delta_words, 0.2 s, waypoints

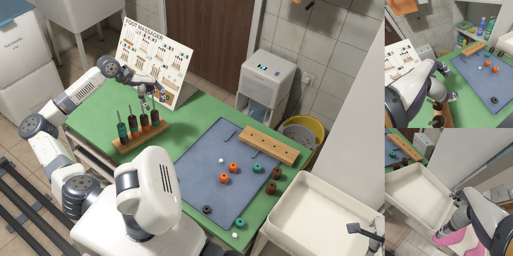R 484 914 371, 0 100 0, 48 0 88, 96, tips 15 -12 123, 21 106 124, 4 106 125, -13 107 122, -28 104 102. L -141 945 931, 31 88 -37, -77 0 -64, 50, tips 15 -14 125, 24 -79 126, 6 -79 125, -10 -40 66, -22 -39 59. Base. Camera 1186, 0 76 65, 100 0 0

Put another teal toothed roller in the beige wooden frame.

R right 0 L right 54 down 18 near 20 tipaway 0 open 1t500500500i500500500m500499500r500500500l500500500 B500500500
